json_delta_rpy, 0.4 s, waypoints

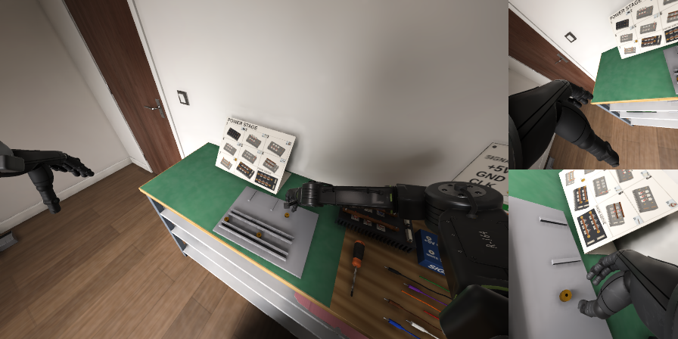R 556 -222 84, 0 -1 -100, 100 3 0, 32, tips 12 16 104, 20 61 105, 5 61 105, -8 34 55, -18 33 50. L 425 332 404, 0 0 -100, -100 0 0, 81, tips 13 10 103, 18 -89 104, 3 -90 105, -11 -90 102, -24 -88 86. Base. Camera 137 -10 663, 75 -10 -65, -13 -99 0

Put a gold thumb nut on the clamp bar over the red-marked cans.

{"right": {"position": {"x": -0.6, "y": 8.8, "z": -61.5}, "rotation": {"roll": 0.1, "pitch": 0.0, "yaw": 5.1}, "thumb": {"thumb_x": 0.2, "thumb_y": 0.1, "thumb_z": 0.0}, "index": {"index_x": 0.0, "index_y": -0.1, "index_z": 0.0}, "middle": {"middle_x": 0.0, "middle_y": 0.1, "middle_z": 0.0}, "ring": {"ring_x": 0.0, "ring_y": 0.0, "ring_z": 0.2}, "little": {"little_x": 0.2, "little_y": 0.0, "little_z": 0.0}}, "left": {"position": {"x": 0.1, "y": -0.1, "z": -0.1}}}
